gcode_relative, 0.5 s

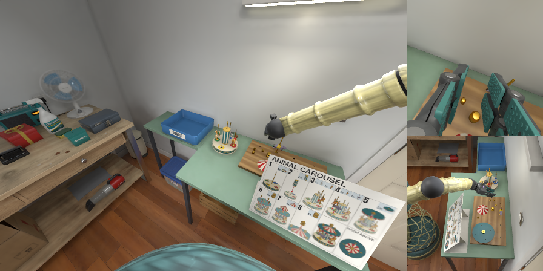R 861 -188 227, 77 -13 -62, -16 -99 0, 30. Camera 133 23 711, 76 21 -62, 27 -96 0

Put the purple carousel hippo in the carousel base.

G91 G1 X16.6 Y-89.3 Z-45.7 A-0.2 B-0.9 C8.2 S30.0
